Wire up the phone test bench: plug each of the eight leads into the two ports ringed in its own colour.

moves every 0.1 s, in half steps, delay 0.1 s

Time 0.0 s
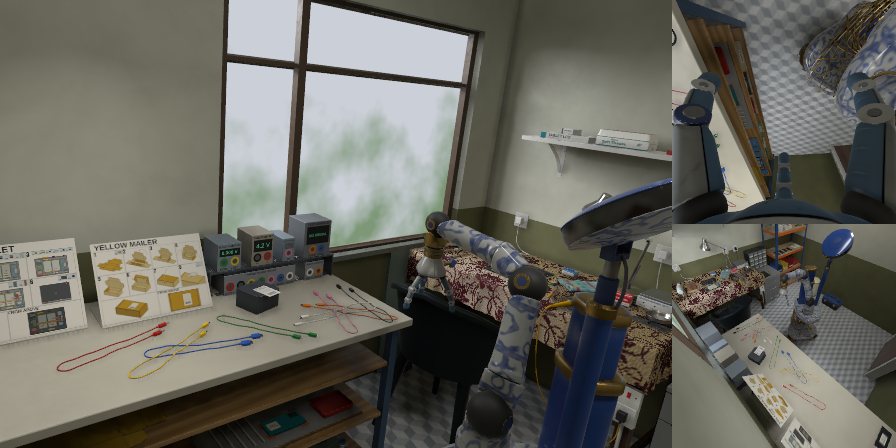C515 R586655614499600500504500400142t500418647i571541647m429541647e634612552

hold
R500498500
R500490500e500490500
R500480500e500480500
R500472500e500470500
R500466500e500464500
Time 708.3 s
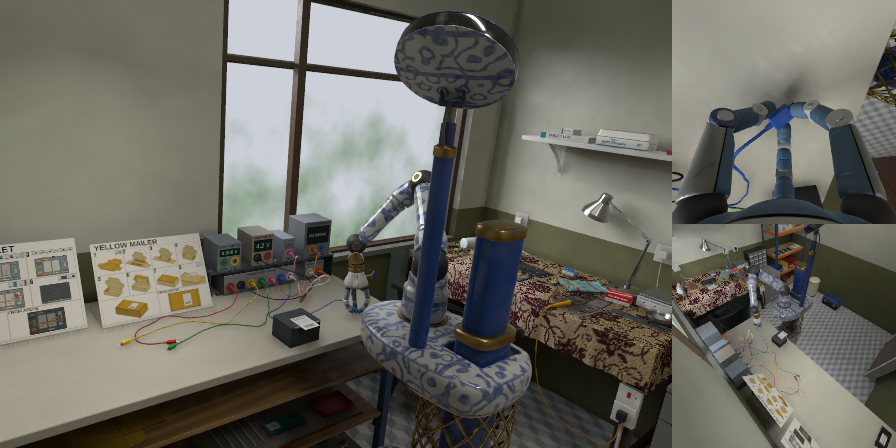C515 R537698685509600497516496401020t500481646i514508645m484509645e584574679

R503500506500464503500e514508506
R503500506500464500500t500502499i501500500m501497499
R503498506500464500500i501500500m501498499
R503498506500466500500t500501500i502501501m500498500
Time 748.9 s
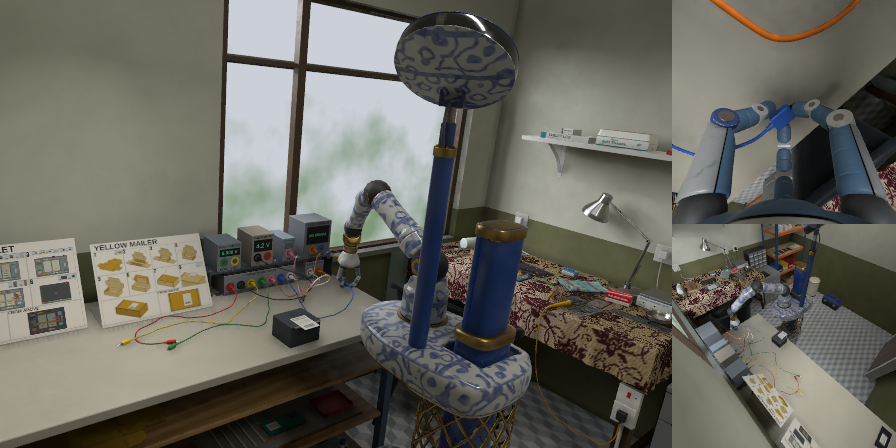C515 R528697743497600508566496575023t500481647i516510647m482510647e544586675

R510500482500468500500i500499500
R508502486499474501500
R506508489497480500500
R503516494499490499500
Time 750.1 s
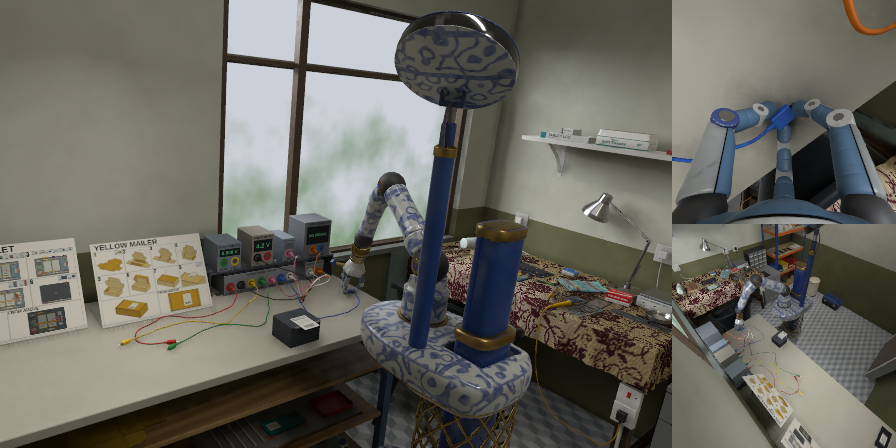C515 R531701738483595526547484587022t500482646i516510647m483510646e555578675

R503504494533500521500
R504504496531500523500
R503506497531500523500
R503506497533500521500
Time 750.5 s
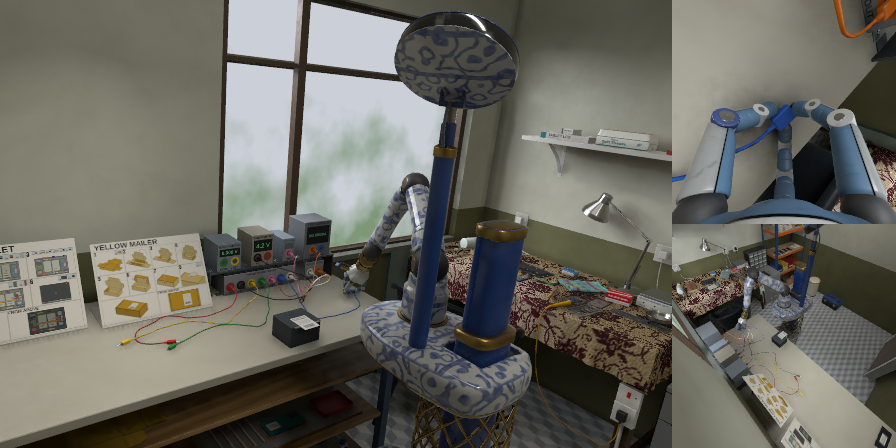C515 R531701738471584545550473583022t500482646i516510646m483511646e577578681

R500506497533500521500
R500506497533500521500
R501506496531500523500
R501506496533500524500
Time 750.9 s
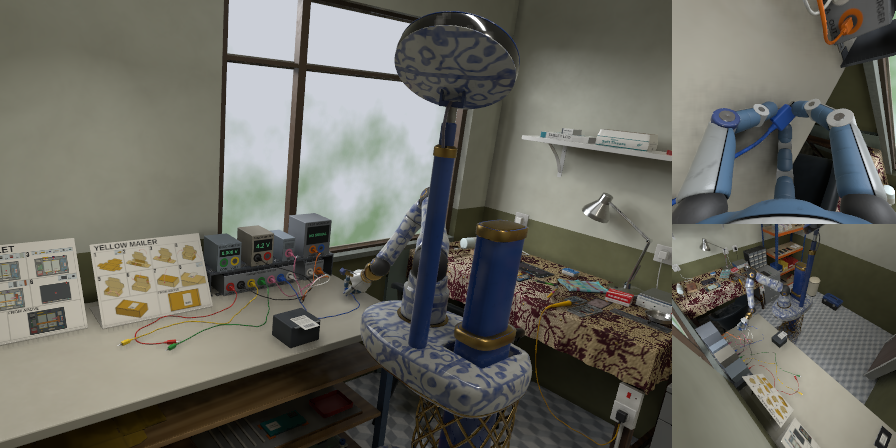C515 R531700737458563565555461574022t500483646i516509646m483512647e595589687

R501506496531500520500
R500504497521498513500
hold
Rm499497499
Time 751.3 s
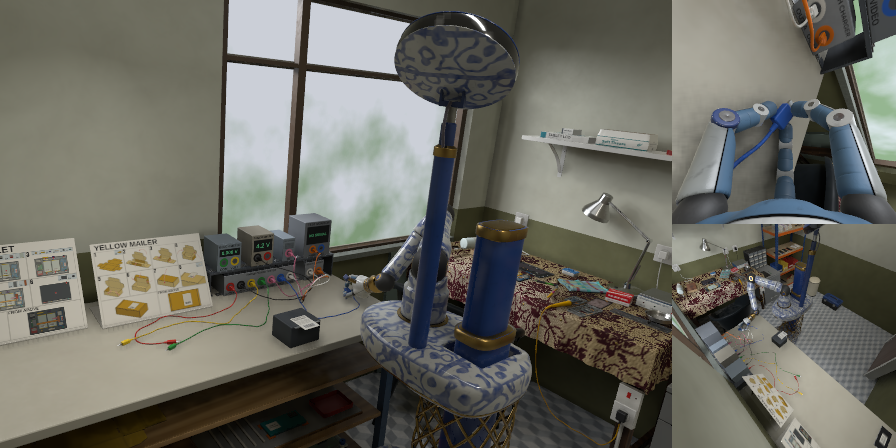C515 R532700737451546575560455566022t500482646i515509646m484512647e605603690

hold
hold
R500500500
Rt500502499i498499499m500496499
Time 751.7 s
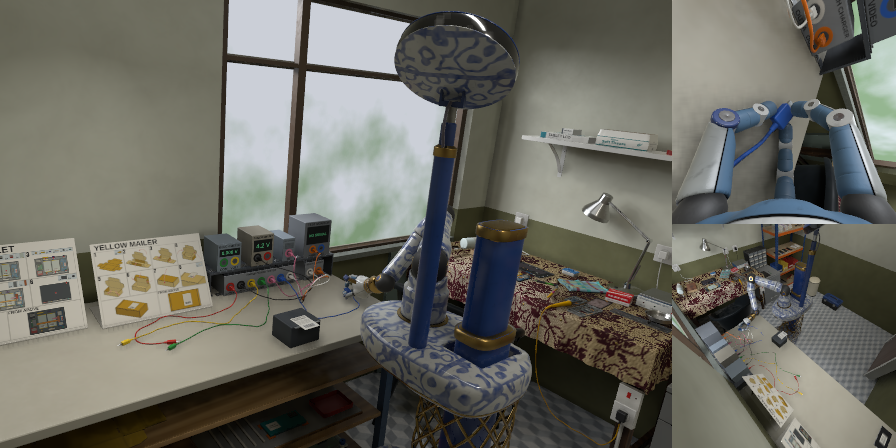C515 R532700737451545575560455566021t500482646i515509646m484512646e605604690

R500498500t500505498i493496497m505493497
Rt500510496i487493494m511489494
Rt500511495i488493494m513489493
Rt500506497i498498499m506493497
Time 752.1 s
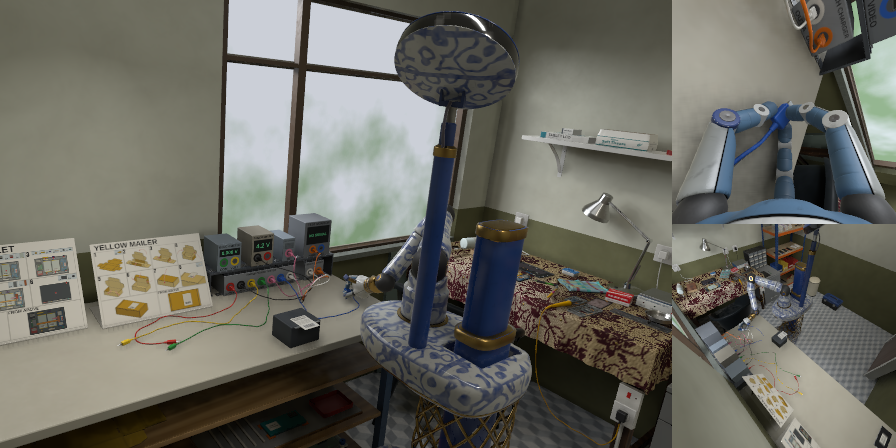C515 R532700737451545575560455566014t500483646i508505643m485510645e605603690

Rt500508496m508492495
Rt500509496i499499500m509491495
R500498500i498499499m510490494
R500494500
